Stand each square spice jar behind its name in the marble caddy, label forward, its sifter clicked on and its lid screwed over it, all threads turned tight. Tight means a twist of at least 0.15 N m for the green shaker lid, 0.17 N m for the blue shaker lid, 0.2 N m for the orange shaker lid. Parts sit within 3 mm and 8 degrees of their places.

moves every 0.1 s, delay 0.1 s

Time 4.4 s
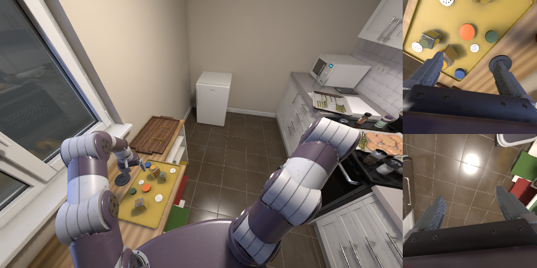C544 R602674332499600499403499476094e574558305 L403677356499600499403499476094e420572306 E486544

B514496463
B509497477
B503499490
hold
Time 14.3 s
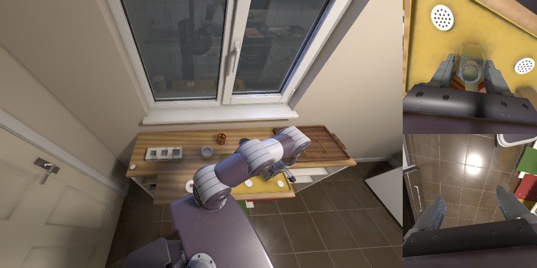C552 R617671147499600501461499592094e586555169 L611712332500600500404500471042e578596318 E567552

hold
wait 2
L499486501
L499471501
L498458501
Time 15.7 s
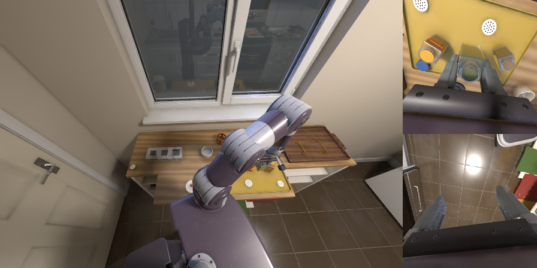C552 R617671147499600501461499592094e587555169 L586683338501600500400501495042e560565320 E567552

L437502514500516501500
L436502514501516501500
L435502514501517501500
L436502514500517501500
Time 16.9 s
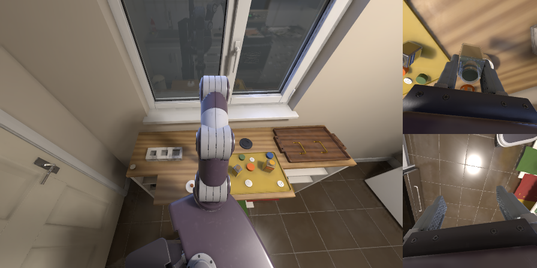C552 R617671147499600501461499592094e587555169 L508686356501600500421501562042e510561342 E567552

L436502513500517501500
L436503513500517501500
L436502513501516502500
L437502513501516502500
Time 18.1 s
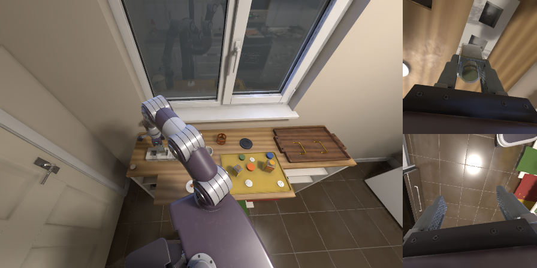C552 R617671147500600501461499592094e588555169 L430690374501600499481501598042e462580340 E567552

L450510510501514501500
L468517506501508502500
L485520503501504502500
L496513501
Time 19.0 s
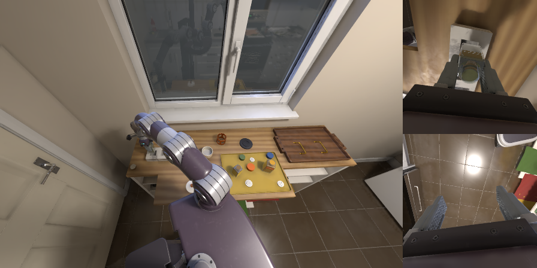C552 R617671147500600500461499592094e588555169 L412698379500600500498500600042e452599341 E567552

L502498499
L503498499
hold
hold
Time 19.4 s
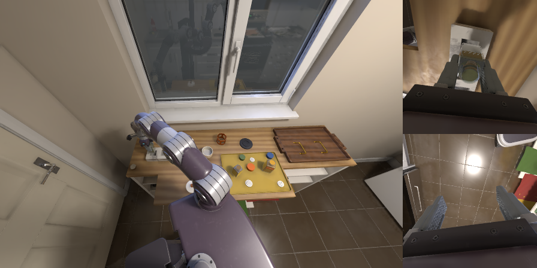C552 R617671147500600500461499592094e588555169 L413698378500600500498500600042e452599340 E567552

hold
L500506499
L500513498
L500515497
L500514499
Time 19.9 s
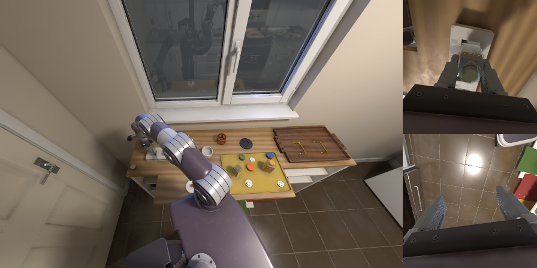C552 R617671147500600500461499592094e588555169 L413702378500600500498500600042e452602341 E567552

L501513499
L501513499
L501512500
L501511500
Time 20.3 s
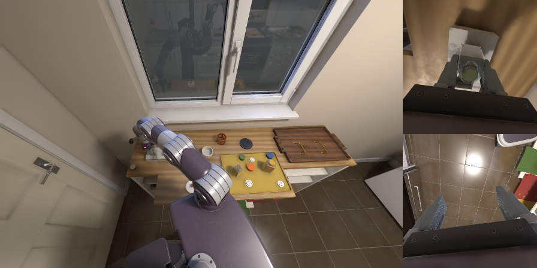C552 R617671147500600500461499592094e588555169 L412708378500600500498500600042e451608341 E567552

L501506500
hold
hold
L501500499500500500515
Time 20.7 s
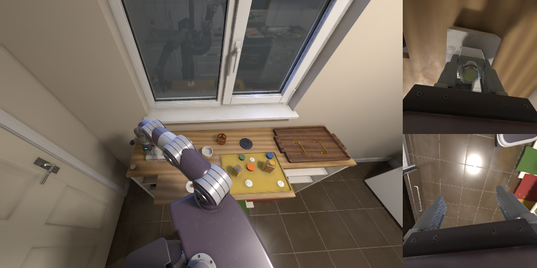C552 R617671147500600500461499592094e588555169 L412710378500600500498500600042e451610341 E567552

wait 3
L501499500
hold
hold
L501485500
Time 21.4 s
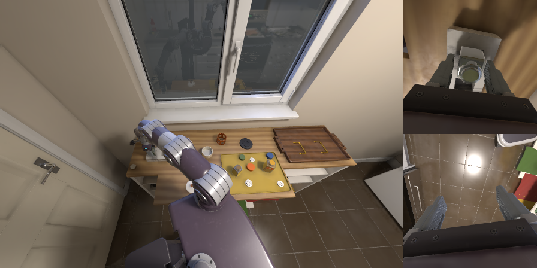C552 R617671147500600500461499592094e588555169 L412711378500600500498500600057e451610341 E567552

L501471500
L502458500
L507455498500499500500
L526467494500497499500
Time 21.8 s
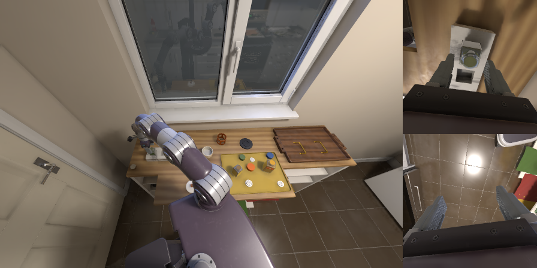C552 R617671147500600500461499592094e588555169 L413698378499600500498500600057e452600340 E567552

L547484489499495499510
L559494486499495500500
L562498486499495500500
L563499486499494499500
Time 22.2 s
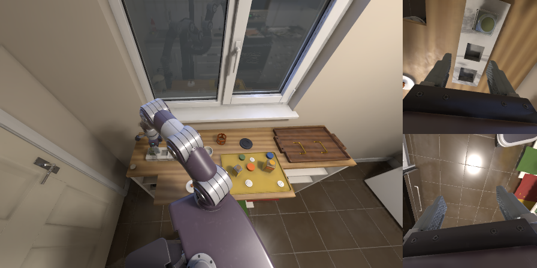C552 R617671147500600500461500592094e588555169 L432692373499600500492500600067e460583340 E567552

L563499485500494499500
L563499485500494499500
L563499485499494499500
L563500485499494499500
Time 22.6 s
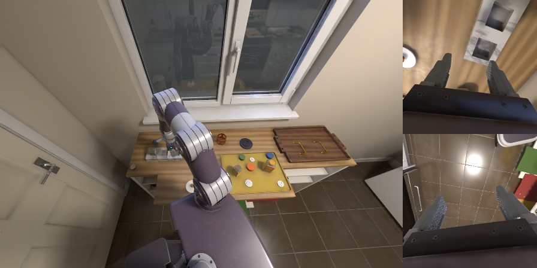C552 R617671147500600500461500592094e587555169 L458692367499600501483499599067e473573341 E567552

Re499500500 L563500486500494499500e533488509
L563500486500494499500
L562500486499494499500
L562500485499494499500
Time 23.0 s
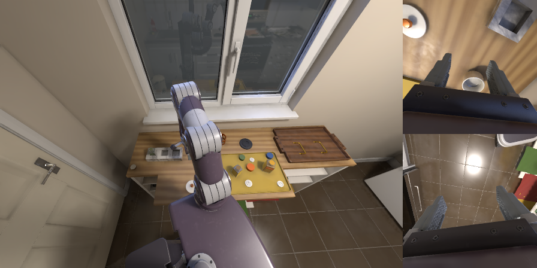C552 R617672147500600500461499592094e587556169 L484692361499600500474499597067e487568345 E567552

L563499485500494499500
L563500486500495499500
L562500486499495500500
L562498488499494500500
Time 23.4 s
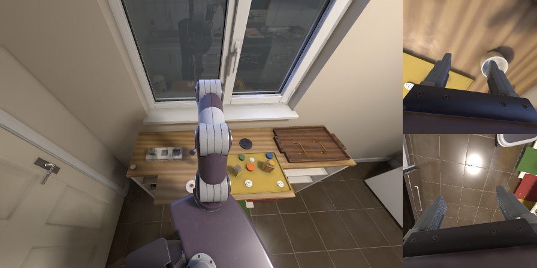C552 R617672147500600500461499592094e587556170 L510693354500600500466500594067e507567347 E567552

L562498489500494499500
L564497489500494499500
L563497488500494498500
L561497490500495498500
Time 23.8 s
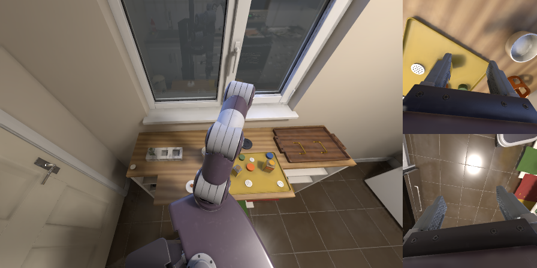C552 R617672147499600500461499592094e587556170 L539693347499600500457499590067e536567341 E567552

L558498491499495498500
L546501492499496499500
L533505496500497499500
L519503499
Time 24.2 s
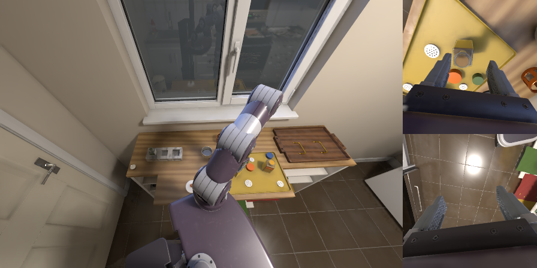C552 R617672147499600500461499592094e586556170 L556694342499600500452499588067e550567338 E567552

L509500501
hold
hold
hold
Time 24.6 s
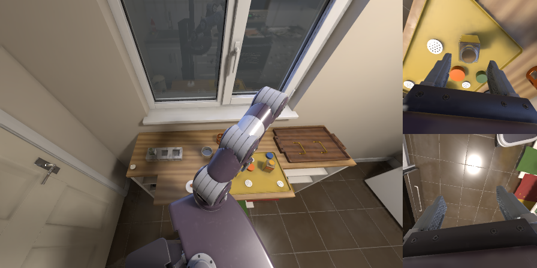C552 R617672147499600501461499592094e587556169 L560695342500600500451500587067e554569336 E567552

hold
L499499501
L498499501
hold
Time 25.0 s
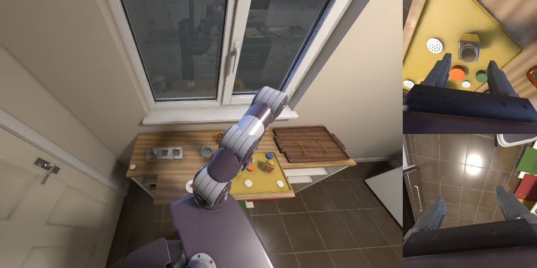C552 R617672147499600501461499592094e587556169 L560695343500600500451500587067e554569337 E567552

hold
hold
L499508498500494500500
L498518497500489500500
L498524497500491499500
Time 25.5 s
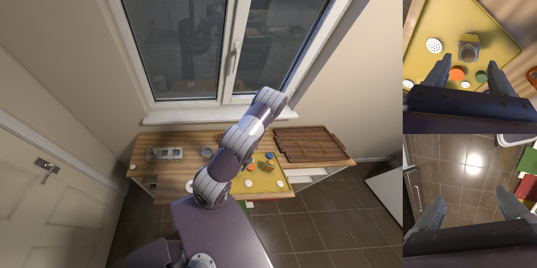C552 R617672147499600501461499592094e587556169 L560696343500600500449500586067e554570337 E567552

L499526498500496499500
L498525499
L498521499
L499511500
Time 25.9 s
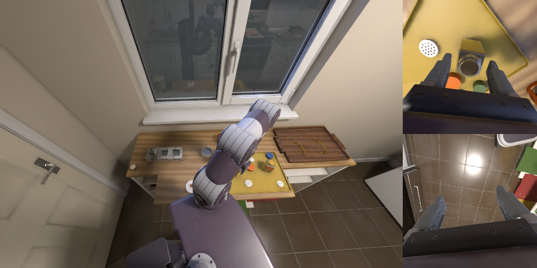C552 R617672147499600501461499592094e587556170 L560707342500600500441500581067e553581336 E567552

L499503500
hold
L499499500500500500472
hold
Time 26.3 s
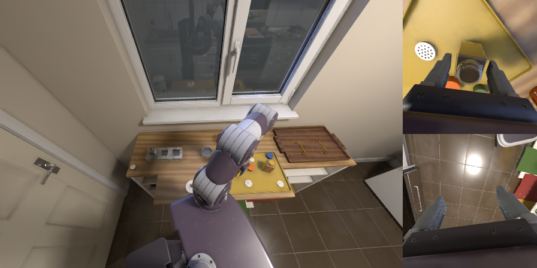C552 R617672147499600500461499592094e587556169 L559710342500600500442500581067e553584335 E567552

hold
hold
hold
hold
L499487501
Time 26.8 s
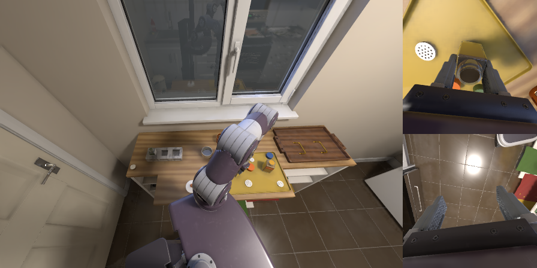C552 R617672147499600501461499592094e587556169 L559710342500600500442500581048e553584336 E567552

L497473501500499500500
L490463503500495500500
L480460504500489500500
L465467508500481500500
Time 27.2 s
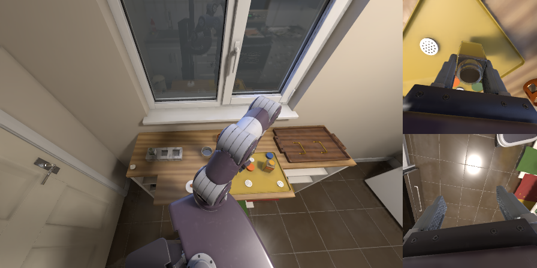C552 R617672147499600500461499592094e586556169 L558701342500600500439500580048e551575336 E567552

L451479512500474500500
L442490515499469500500
L439497515500466501500
L439501514500466501500
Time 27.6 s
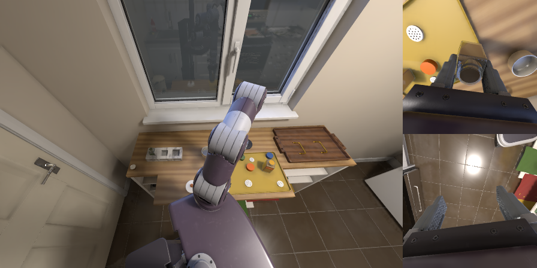C552 R617672147499600501461499592094e587556169 L540691348501600500416501554048e535565339 E567552

L440501514500466501500
L440500515500466501500
L442501514500467501500
L451501511500473501500
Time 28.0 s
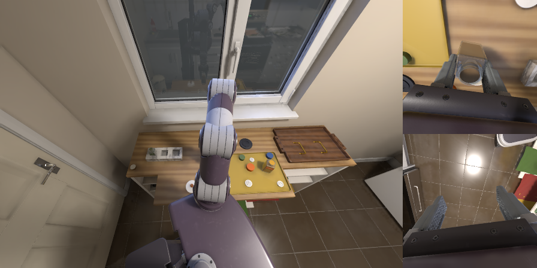C552 R617672147499600501461499592094e587556169 L516691355501600500400501508048e514565346 E567552

L462501508500479501500
L468500507500482501500
L471500507501483501500
L476500506501486501500
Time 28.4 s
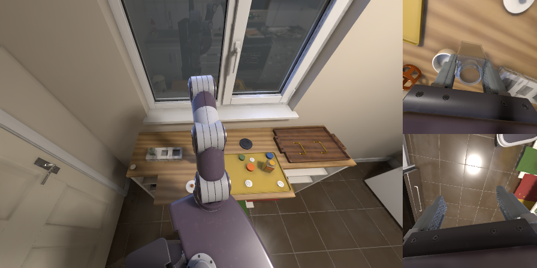C552 R617672147500600501461499592094e587556169 L499691359501600500403501474048e500565350 E567552

L481500504500489501500
L483499503499491501500
Re500500500 L484499504499491501500e488502499
L484499505500491501500
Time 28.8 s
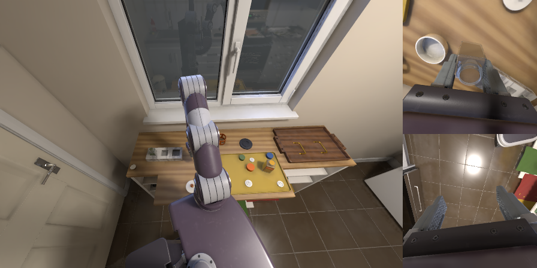C552 R617673147499600501461499592094e588557169 L490693361501600500409501458048e492567352 E567552

L483499503500490501500
L483496504500490500500
L473499506500485500500
L457499512500476500500
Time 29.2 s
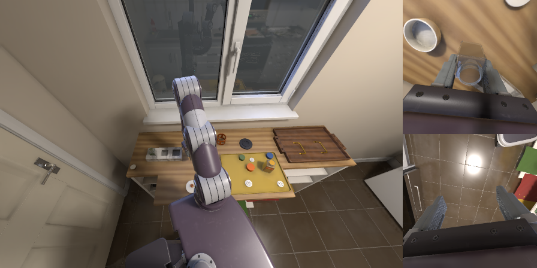C552 R617672147500600500461499592094e587556169 L484692363500600500416500446048e487567350 E567552

L445499515500469500500
L441499516500467500500
L440499516500466501500
L441499516501466501500
